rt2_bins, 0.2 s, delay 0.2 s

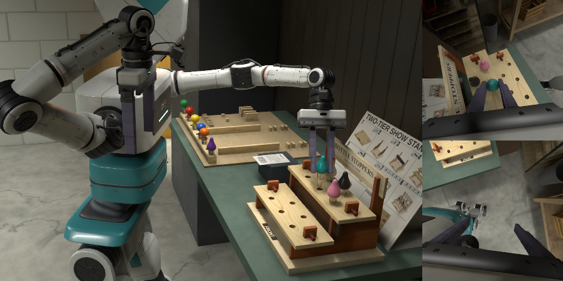R 179 -320 372, 0 0 -100, 0 -100 0, 128. L 613 -47 206, 7 -49 -87, -99 -15 0, 34. Base. Camera 504 -1326 786, -15 92 -37, 99 17 2

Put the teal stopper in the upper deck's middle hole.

0 128 128 128 128 128 128 0 128 128 126 128 128 128 206 128 128 128
